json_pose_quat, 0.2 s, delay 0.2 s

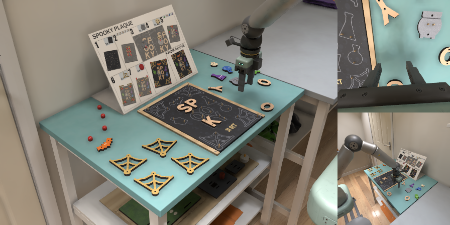R 544 -167 862, 0 1 -100, 6 -100 -1, 55. Base. Camera -42 883 1537, 56 -61 -56, -74 -67 -1
{"arm": {"position": [0.544, -0.167, 0.862], "rotation": [0.003, -1.000, -0.029, -0.001], "gripper": 0.055}, "base": [0.000, 0.000, 0.000]}

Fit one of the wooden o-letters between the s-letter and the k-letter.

{"arm": {"position": [0.547, -0.283, 0.858], "rotation": [0.001, -0.999, -0.049, -0.001]}}
